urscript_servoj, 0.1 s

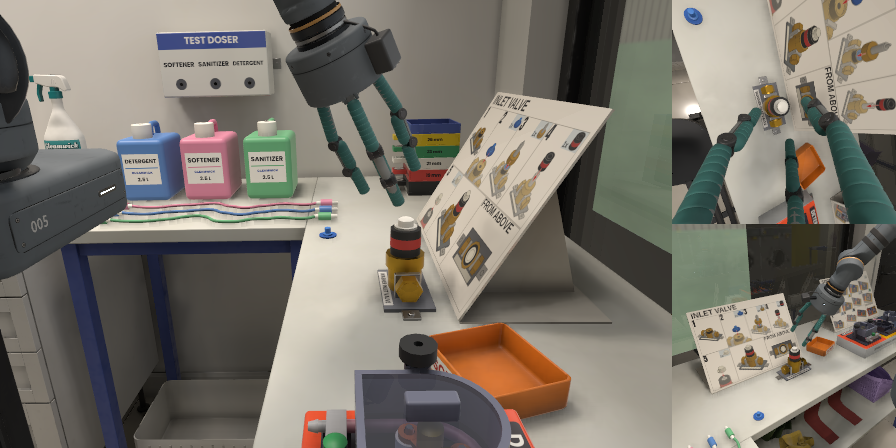R joints 45 -87 17 122 -24 16 113, 512 161 172, 40 25 -88, 74 48 47, 72. Torso joints 764. Camera 464 -437 311, -4 95 -32, 100 3 -2
servoj([0.7884, -1.5192, 0.3020, 2.1225, -0.4195, 0.2865, 1.9729])
rq_move(112)
set_torso([0.764])

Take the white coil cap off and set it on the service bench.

servoj([0.7388, -1.4585, 0.3165, 2.0910, -0.3432, 0.3417, 1.8504])
